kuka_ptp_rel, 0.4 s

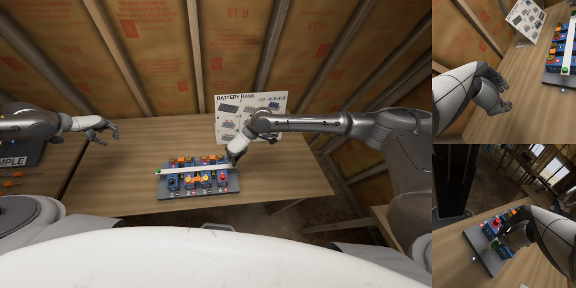R joints 64 47 -80 116 100 -54 -55, 453 -50 168, 0 0 -100, -59 81 0, 0, tips 19 52 132, 27 59 137, 6 45 130, -11 46 60. L joints 50 111 -85 127 91 -15 -5, 452 498 263, 0 0 -100, -86 51 0, 30, tips 15 -27 134, 26 -73 136, 7 -73 135, -11 -44 71. Torso joints 924. Base. Head 5 55. Camera 126 9 761, 57 5 -82, 9 -100 0

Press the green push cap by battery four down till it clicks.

R: PTP_REL {A1 0.10, A2 0.63, A3 0.23, A4 0.50, A5 0.15, A6 0.04, A7 0.44}
R: SET_thumb({thumb_x -0.6, thumb_y -1.9, thumb_z 0.5})
R: SET_index({index_x 0.5, index_y 1.1, index_z 0.5})
R: SET_middle({middle_x -0.3, middle_y 1.3, middle_z 0.7})
R: SET_ring({ring_x 0.0, ring_y -1.6, ring_z 3.9})
L: PTP_REL {A1 -0.02, A2 0.04, A3 -0.01, A4 0.06, A5 -0.09, A6 0.04, A7 0.07}
L: GRIP(29.8)
